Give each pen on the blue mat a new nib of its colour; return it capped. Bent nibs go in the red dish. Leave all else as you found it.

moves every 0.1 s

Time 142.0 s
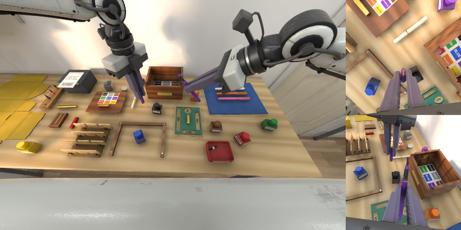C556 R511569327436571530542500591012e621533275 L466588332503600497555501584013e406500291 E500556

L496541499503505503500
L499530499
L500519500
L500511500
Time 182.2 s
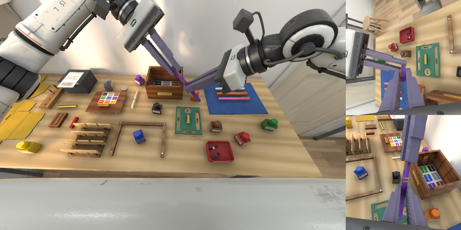C556 R511569327436571530542500591012e622533274 L502556331565570471425565490013e411538301 E500556

hold
hold
hold
hold
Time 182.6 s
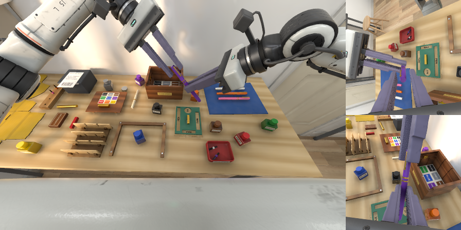C556 R511569327436571530542500591012e622533274 L502556331565570471425565490029e411538301 E500556

hold
L499499501
L495495502
L491490504
L486484507
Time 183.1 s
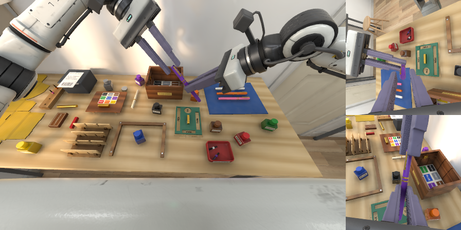C556 R511569327436571530542500591012e622533274 L499553333565570471425565490029e410537300 E500556

R501500500499501500500 L483481508
R504502502497504500500 L485483507500501500500
R509504503493509500500 L489488506
R517508505488517500500 L494494503
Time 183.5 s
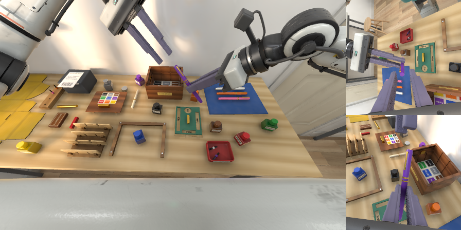C556 R514570328439573530551507586012e622533274 L493547335565570470425565491029e410533301 E500556

R523511507483524500500 L498498501501501500500
R528514508479529500500
R532515509476532500500
R534516509475534500500
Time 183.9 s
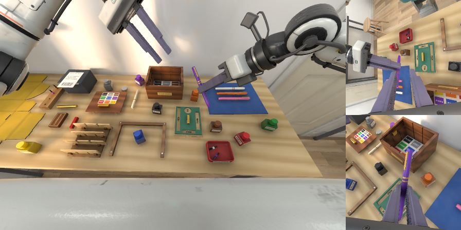C556 R525575331450581530578528556012e623532273 L493547336564571470425565492029e410532301 E500556

R533516508475535500500 L500500500
R533515507475535500500
R533515507476535500500e497495503
R533515508480536498500e498495503
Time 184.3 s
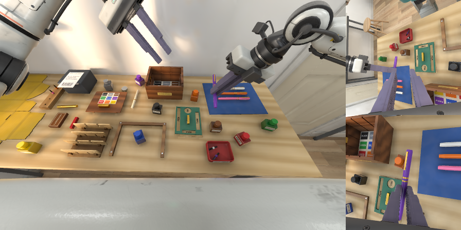C556 R542583335465592519592538488012e622531274 L493547336564571470425565492029e410532301 E500556

R533515509484538497500e498497502
R533515509487540495500e498498503
R534514509488540494500e497497504 Le500499501
R533514508489540494500e496496505
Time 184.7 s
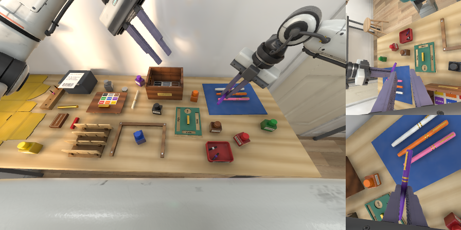C556 R556590338482597515569523432012e621530275 L493547336564571470425565492029e410532301 E500556

R534514508489541494500
R534514508489541493500
R532516507489539494500
R527523505491533495500
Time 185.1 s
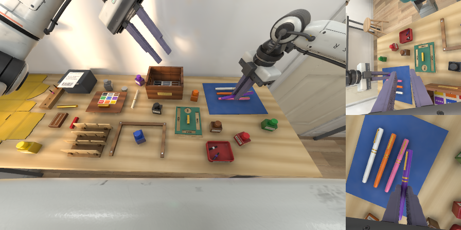C556 R569595341496600506525507404012e618530278 L493547336564571470425565492029e410532301 E500556

R520529504493525496500
R511530502496514497500
R503528501499505499500
R500520500
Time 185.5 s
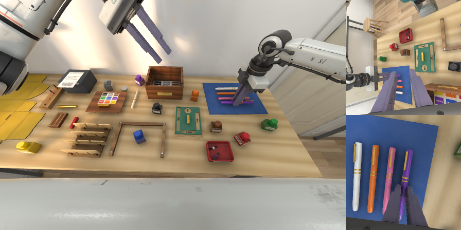C556 R574609342501600499501499400012e616534281 L493547336564571470425565492029e410532301 E500556

R500512500
hold
R500501500
hold
hold
R500500500500500500513
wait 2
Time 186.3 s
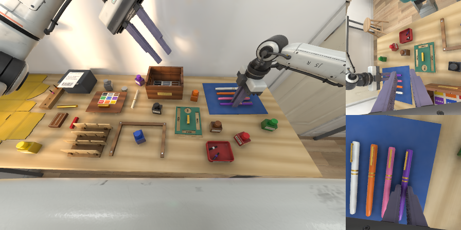C556 R574611342501600500501500400012e616535281 L493547336564571470425565492029e410532301 E500556

hold
hold
hold
R500495500
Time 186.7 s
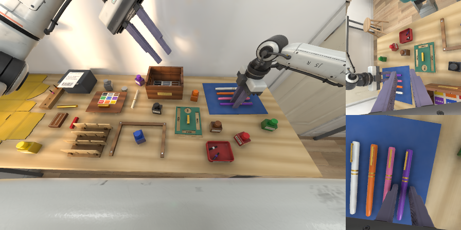C556 R574611342501600500501500400025e616535281 L493547336564571470425565492029e410532301 E500556

R500487500
R500480505
R499475514
R499478519
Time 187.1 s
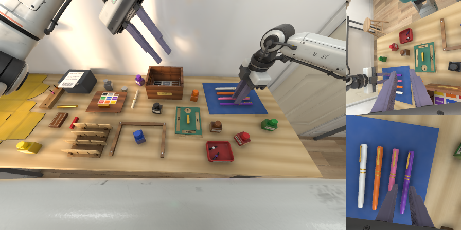C556 R574603345501600500501500400025e615533282 L493547336564571470425565492029e410532301 E500556

R499487520500499500500
R499495515
R500498508
hold
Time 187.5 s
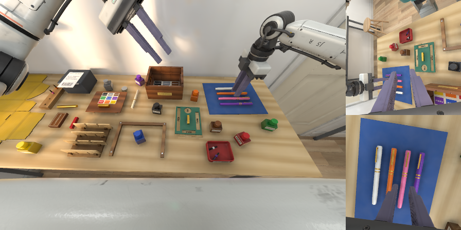C556 R574599351500600500502500400025e611531286 L493547336564571470425565492029e410532301 E500556

hold
hold
R500507500e501499498
R501515500500501501500
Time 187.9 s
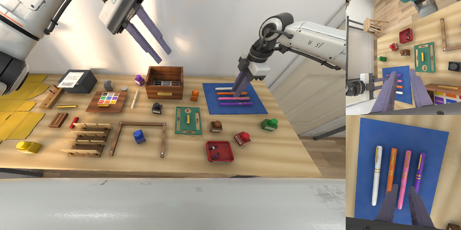C556 R574600351501600500502500400025e611531286 L493547336564571470425565492029e410532301 E500556

R501519500
R501520500
R500518500
R500515500
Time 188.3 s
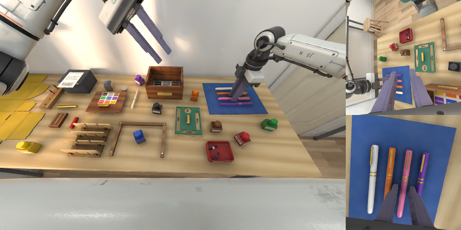C556 R574609352500600500501500400025e611534286 L493547336564571470425565492029e410532301 E500556

R500509499
hold
hold
hold
R500500501500500500475
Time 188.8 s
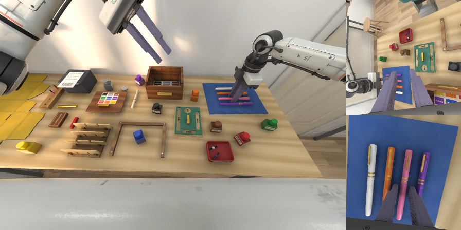C556 R574611351500600500501500400025e611535286 L493547336564571470425565492029e410532301 E500556

hold
hold
hold
hold
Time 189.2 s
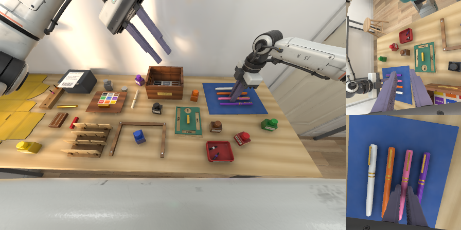C556 R574611352500600500501500400012e611535286 L493547336564571470425565492029e410532301 E500556

hold
R499494500 L499499500
R500484500 L498498501499499501500
R498474499501497500500 L501501500
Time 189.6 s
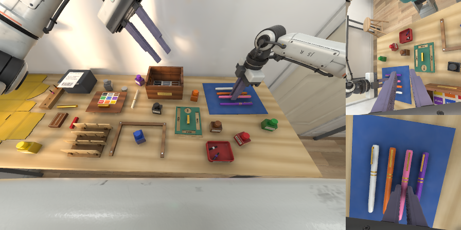C556 R574606351500600500502500400012e611534286 L492546336564571470424565491029e410532301 E500556

R495467498502493501500 L508508496
R487467495504484502500 L510511495
R476475492508471504500
R469482489511462505500
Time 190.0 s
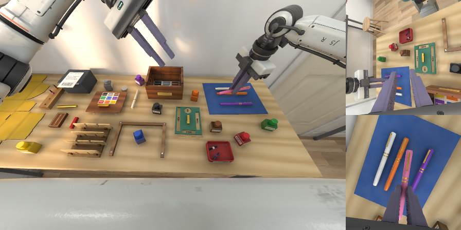C556 R566594349494599509534510406012e614530283 L495549334564571470424565491029e410533301 E500556

R466484488511459506500
R465485487511458507500
R465486486512458507500e510500488
R465485486512458506500e507500492
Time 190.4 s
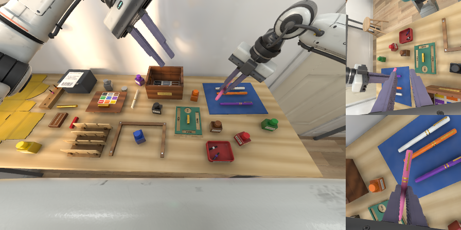C556 R551587343477596518580529448012e619530278 L495549334564571470424565491029e410533301 E500556

R465484486512458506500e504502495
R465485486515459504500e504501495
R466485487521462502500
R466483488525464500500
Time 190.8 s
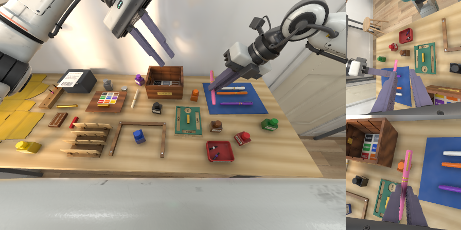C556 R536580337461589524592538511012e621530275 L495549334564571470424565491029e410533301 E500556

R466484487526464499500
R466484487525464500500
R465484487525464500500
R467485487525466500500
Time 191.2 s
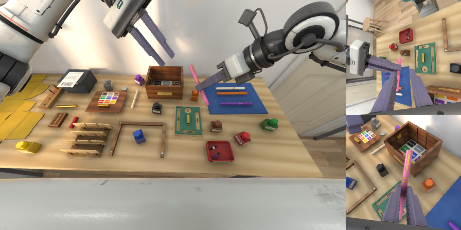C556 R523574332448580531575524562012e622532274 L495549334564571470424565491029e410533301 E500556

R470486487523469500500
R476488490518475500500
R483492493512483500500
R490496495507490500500
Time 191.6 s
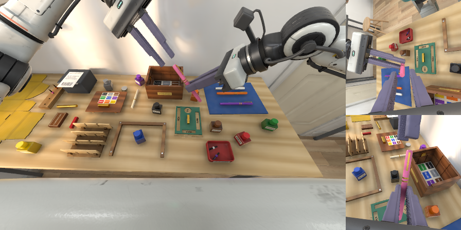C556 R512569327437571530544501590012e621534275 L495549334564571470424565491029e410533301 E500556

hold
hold
R500500501
hold
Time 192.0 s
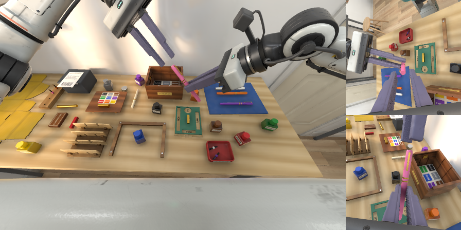C556 R511568327436571530542500591012e621534275 L495549334564571470424565491029e410533301 E500556

L502502499
L507506497500501500500
L510510496501501500500e502503501
L512513495e500504500
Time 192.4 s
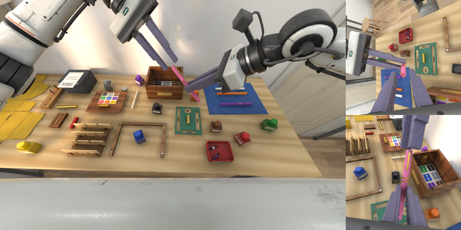C556 R511569327436571530543500590012e621535275 L498553333564571470424565492029e411535301 E500556

L512513494
L510512495
R500499500 L507508497
hold
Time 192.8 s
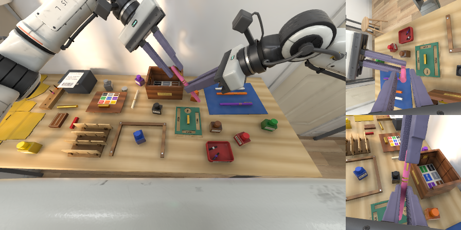C556 R511569327436571530543500590012e621534275 L502557331564571470424565492029e411537301 E500556

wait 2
L500499500500500500471
hold
L500500500
hold
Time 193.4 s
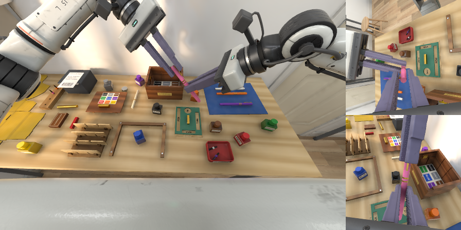C556 R511569327436571530543500590012e621534275 L502557331564571470424565492021e411537301 E500556

hold
hold
L500500500492491504500
L500500500478476510500
